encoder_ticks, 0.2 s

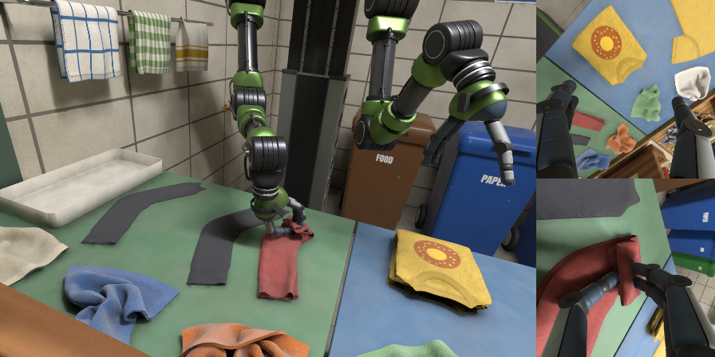R joints -31 25 67 2 -92 -112, 463 118 834, -54 39 -74, -60 44 67, 17, tips 0 -17 145, 12 17 146, -12 16 147. L joints 23 12 131 -16 -95 -168, 484 435 1082, 12 12 -99, 71 69 17, 126, tips 0 75 145, 12 -74 147, -12 -74 147. Torso joints 656. Base. Camera 1111 264 1273, -86 -29 -43, -36 93 8
1690,2336,2805,2068,997,769,17,0,-17,145,12,17,146,-12,16,147,2310,2186,3539,1864,968,142,126,0,75,145,12,-74,147,-12,-74,147,656,0,0,2048

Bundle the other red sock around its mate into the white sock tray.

1716,2356,2780,2068,1001,743,17,0,-17,145,12,17,146,-12,17,147,2310,2186,3539,1864,968,142,126,0,75,145,12,-74,147,-12,-74,147,656,0,0,2048
